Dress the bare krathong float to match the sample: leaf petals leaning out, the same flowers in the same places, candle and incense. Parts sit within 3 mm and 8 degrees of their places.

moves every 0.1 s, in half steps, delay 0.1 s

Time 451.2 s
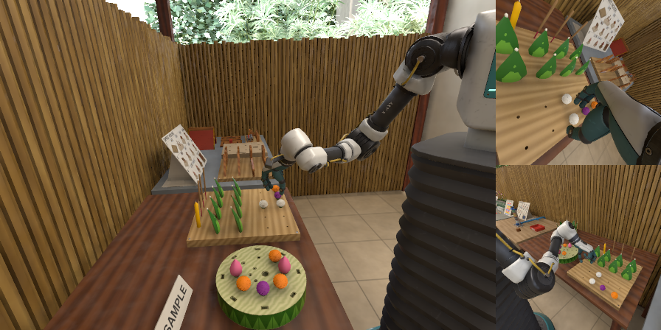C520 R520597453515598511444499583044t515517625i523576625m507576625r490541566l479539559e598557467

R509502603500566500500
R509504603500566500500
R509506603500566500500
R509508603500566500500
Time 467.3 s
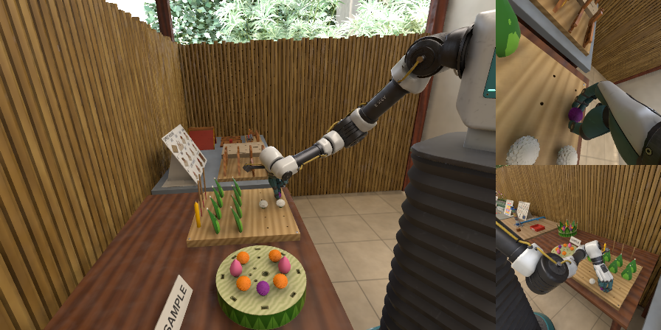C520 R526619483517598498513499599023t515528625i524566625m507566626r490540564l479539558e593551472

R501472498t501511498r500500497
R501464498r500500497l501501498
R494454495r500500497l500500498
R483450489500498500500
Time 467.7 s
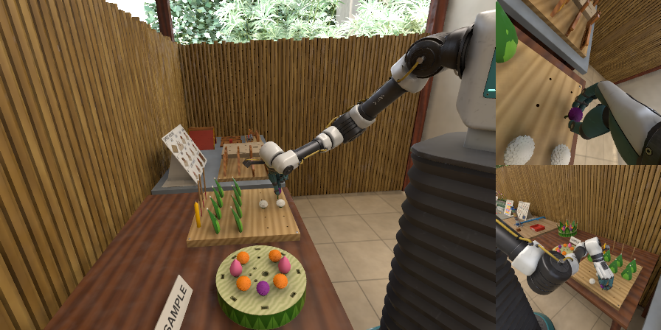C520 R525612483517599498513499599023t515528625i524566625m507566626r490540561l479540555e592547476

R460448477499496502500r500500497l500500498
R437454464499494502500
R419464445498490499500
R408470429498488499500m499493498r500501498l500501498
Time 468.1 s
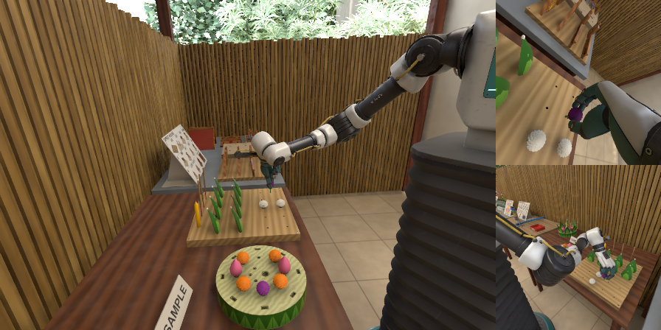C520 R513603477517599498508501600023t515528625i524566625m507566626r490540558l479540553e583550467

R409476415500486500500t501513497i499494499m499492498
R416482402500484500500t501514496i499494498
R432486392500482500500m500491497r499501499l500501499
R445486384500480500500
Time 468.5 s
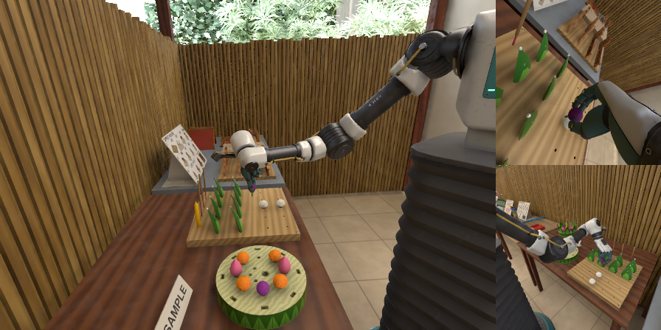C520 R495599457518598499497502600023t515528625i523565625m506566626r490541557l478541552e568553439

R464488379503480500500r499502499
R479490373500480500500t501511497i500496499m500493497
R496490371500480500500t501512497i500495499
R512490370500480500500t501511498i500496500
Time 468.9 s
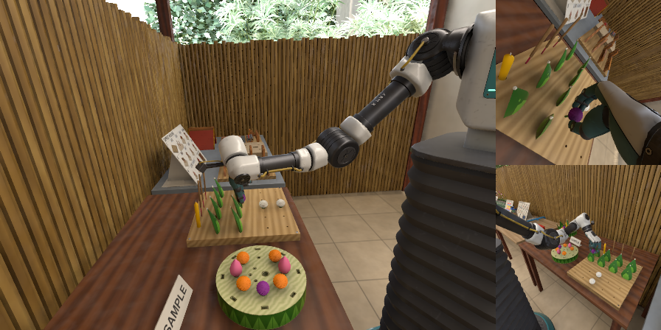C520 R489597430519598502483501598023t515527625i524565625m506565625r490543556l478542551e564552418

R525494373501480498500i499496499m500494498
R535498376501482498500
R542502386500484500500
R544508397500484500500
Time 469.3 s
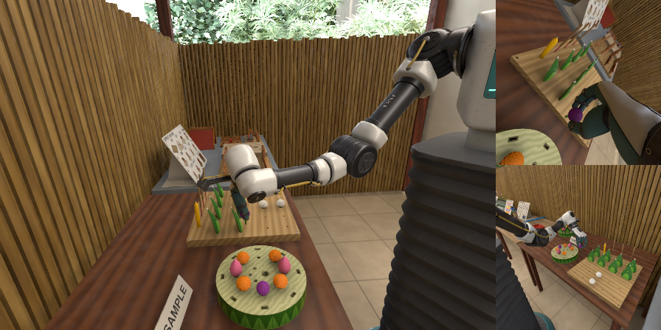C520 R495597404519598505469501595023t515527625i524565625m506565626r490543556l478542551e571554402

R541518418500486500500
R534526436500490500500
R523532460
R514532478500498500500
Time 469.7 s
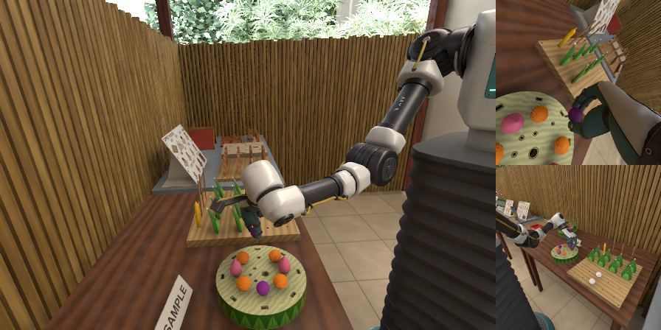C520 R502603390519598507462500593023t516527625i524565625m506565626r490543556l478542551e577556393

R509524489500498500500
R505514496
R503504500
hold
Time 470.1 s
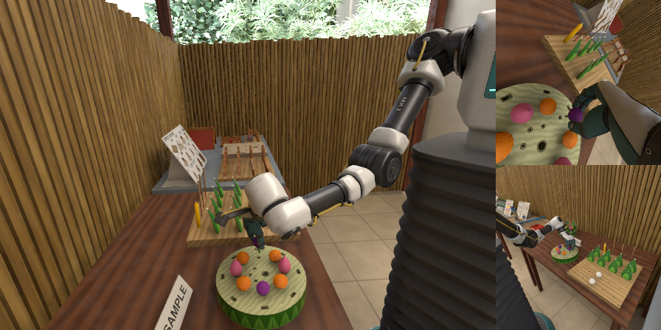C520 R502607389519598508461500592023t515527625i524565625m506565626r490543556l478542551e578556392

hold
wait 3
R504496501
hold
hold
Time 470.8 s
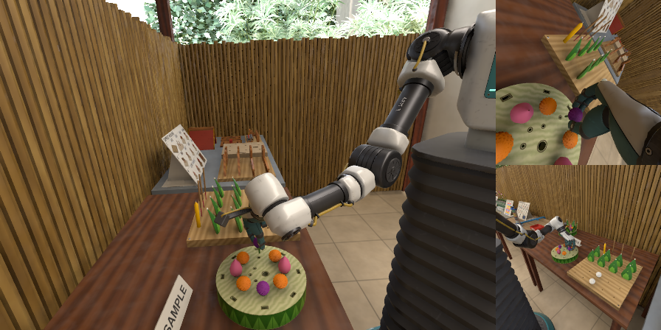C520 R503607389519598507461500592023t515527625i524565625m506565626r490543556l478542551e578556393

hold
R501498498
R499500494
R498502493
R499502494
R501500496t500511497m500493497
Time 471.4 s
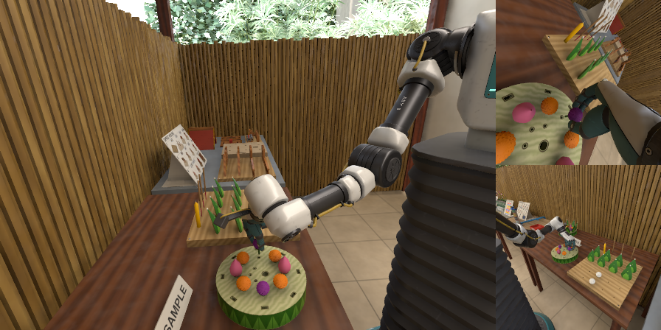C520 R502608388519598508461500592023t516527625i524565625m506565626r490543556l478542551e577555392

R501498496
R501498496
R501500498
R503502500
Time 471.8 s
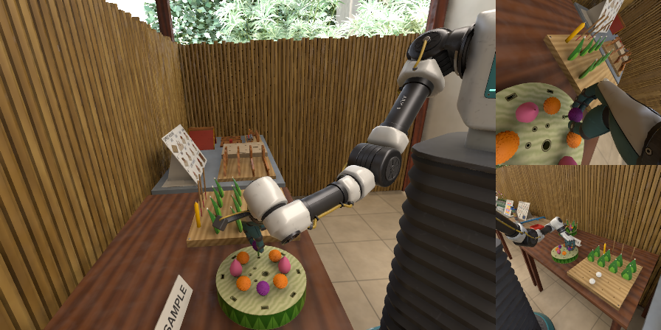C520 R502609387519598508461500592023t515527625i524565625m506565625r490543556l478542551e577555391

R503502500
R503502500
R503502500
R503502500
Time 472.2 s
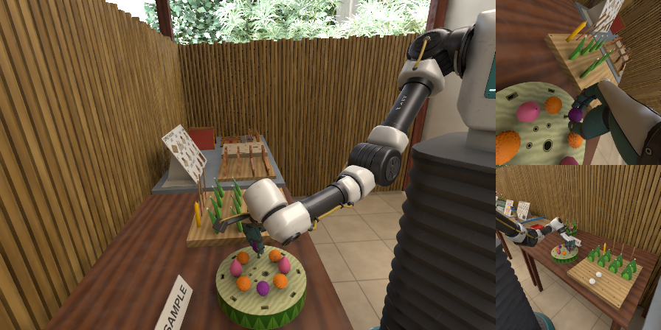C520 R502610387519598508461500592023t515527625i524565625m506565625r490543556l478542551e577555391

R503504500
R503506500
R503506500
R503506500
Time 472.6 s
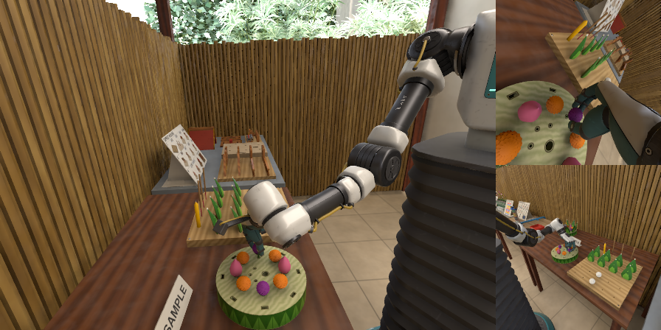C520 R502612387519598508461500592023t515527625i524565625m506565625r490543556l478542551e576555391

R503506500
R503506500
R503506500
R503504500
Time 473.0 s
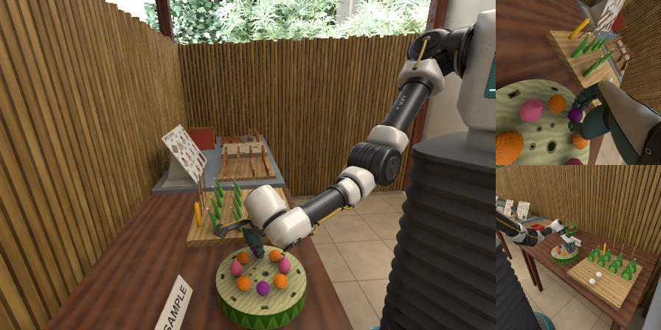C520 R502614387519598508461500592023t515527625i524565625m506565625r490543556l478542551e576554391

hold
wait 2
Rt500506499i500498500m500497499
Rt501500500i500499500m500499500
Rt500498500i500502500m500502500
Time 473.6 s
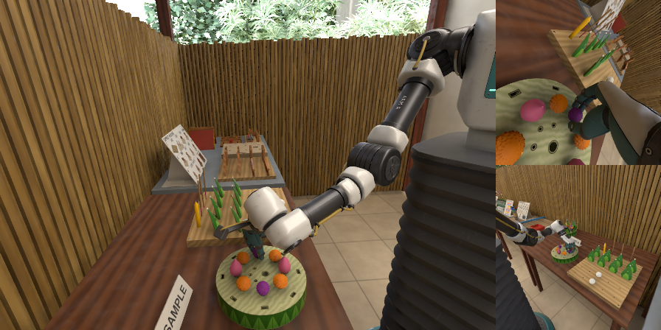C520 R502615387519598507461500592024t515526625i524565625m507566625r490543556l478542551e576554391

Rt500496500i500504500m500504500
Rt500491500i500511500m500510500r500499502l500499501
Rt500492499i500509500r501497503l500499504
Rt500496499i500505500m500505500r500498506l500499503
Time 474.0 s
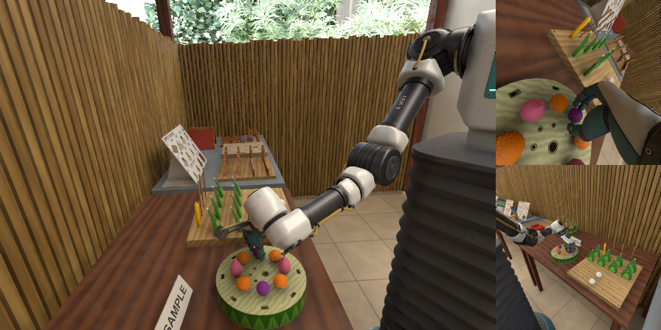C520 R502615387519598508461500592041t516519625i524574625m507574625r490541558l478541552e576554391

Rr500499504l501499505
Rr500500503
Rr500500502l500500503
R501494498r500500502l500500502
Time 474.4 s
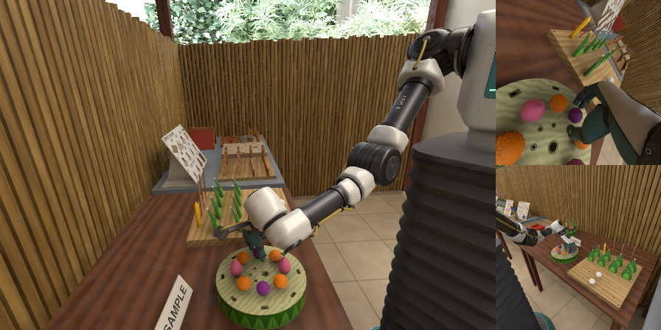C520 R502615387519598508461500592042t516518624i524575625m507575625r490540562l478540557e576554391

Rr500500502l500500502
R503492500r500500502
R503490500r500500502
R503482500r500500502l501499501
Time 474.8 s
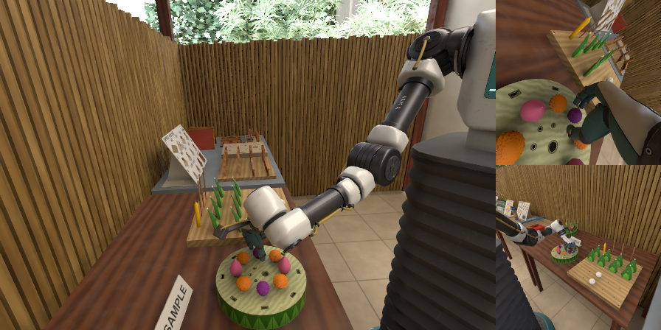C520 R502614387519598508461500592042t516518624i524575625m507575625r490540565l478540559e576554391

R503470500
R503460502
R500452507500496500500
R493448522499490502500t499505500i500495500m500495500
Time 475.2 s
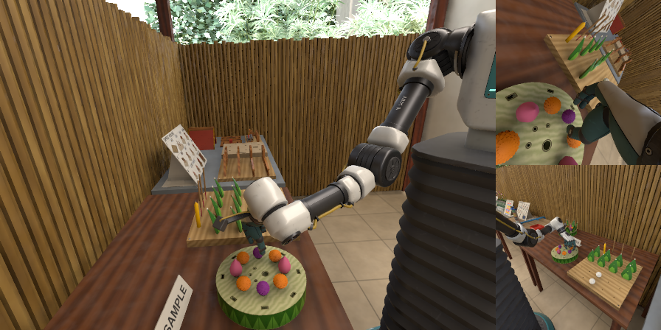C520 R501607388519598508460500592042t516518624i524575625m507575625r490540566l479539560e577555392

R487448543496484502500
R483450568492474501500i500495500m500495500
R474456589490464500500t500504500i500496500m500496500
R468464604488460499500
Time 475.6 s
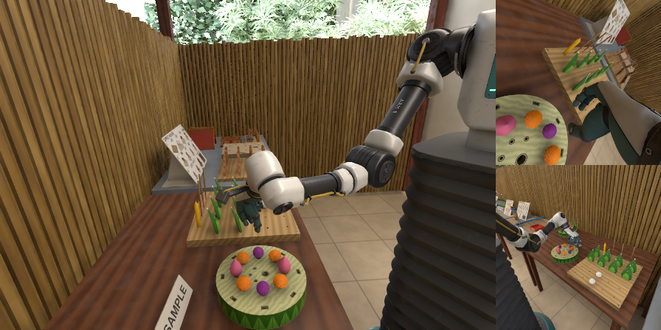C520 R497597401517598506444505583031t515523624i524569625m507569625r490540566l479539560e578561405

R466468610488456499500t501503499m500498499r500500499l500500499
R467474611488454499500t500502500m500499500r500501500l500501500
R466478613488454499500t500503499i500498499m500498499l500500499
R465482614487456497500t500506499i499496499m500496499r500501498l500500498
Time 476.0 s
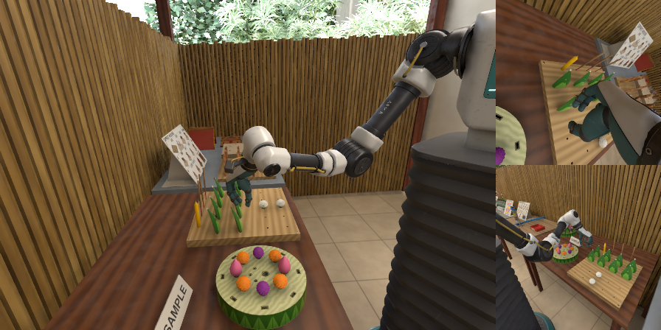C520 R489592426517599503420512559026t515526624i524567625m506567625r490541566l479539560e576560434

R466484616486456495500t500498500i500501500m500501500r500499500l500499500
R468488614486456495500t500498501i500502501m500502501r500499501l500500501
R467492611489456494500
R470498608489458494500
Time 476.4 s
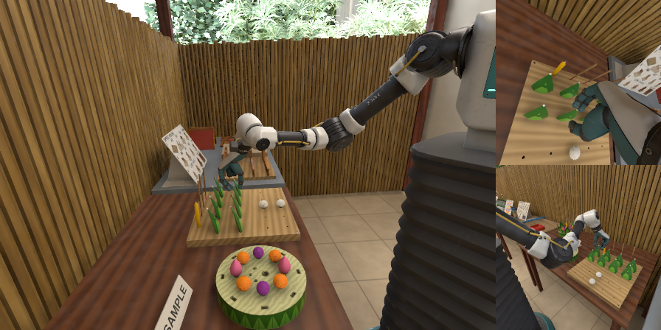C520 R482590450521598500406520528027t515526624i524568626m507568625r490540566l479539560e574546462

R472502602490462493500
R476508590492468494500
R484514573494472495500
R493520552497478498500
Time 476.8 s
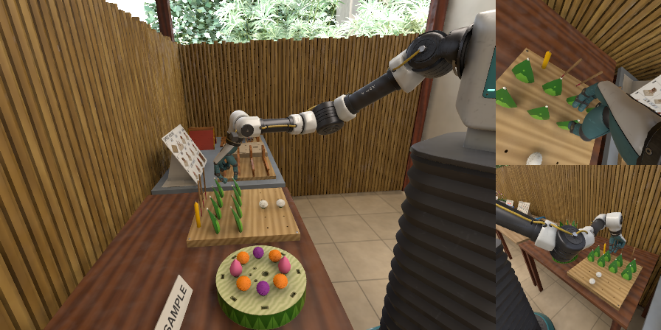C520 R477593470527596500404527502027t515526624i524568626m507568625r490540566l479539560e568536468

R500524533498486499500
R507522518
R508516506500498500500
R507508500
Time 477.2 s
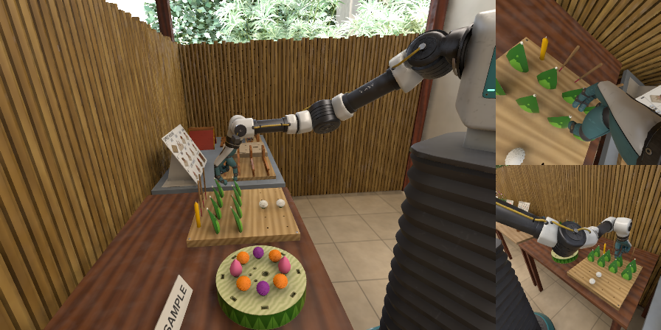C520 R477598475528596501404528495027t515526624i524568626m507568625r490540566l479539560e567536466

hold
hold
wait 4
R505494496
hold
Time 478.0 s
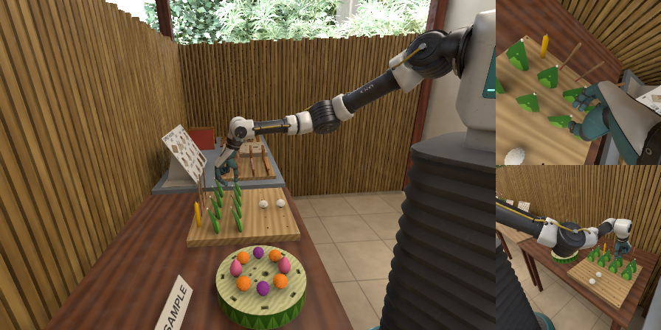C520 R477598475527596501404527495027t515526624i524568626m507568625r490540566l479539560e567536466

hold
hold
R504502498
R507510498
R510522497
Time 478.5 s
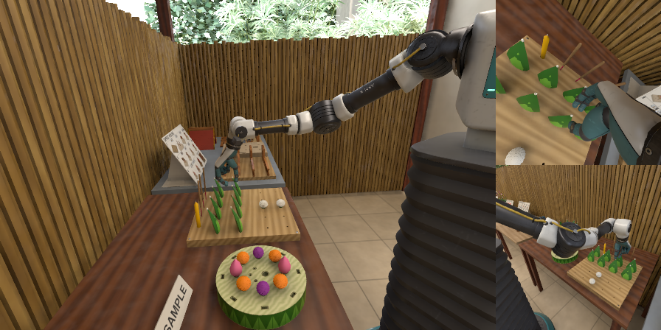C520 R477599475527596501404527495027t515526624i524568626m507568625r490540566l479539560e567537466

R514530498
R517538498
R518540499502498501500
R516536499
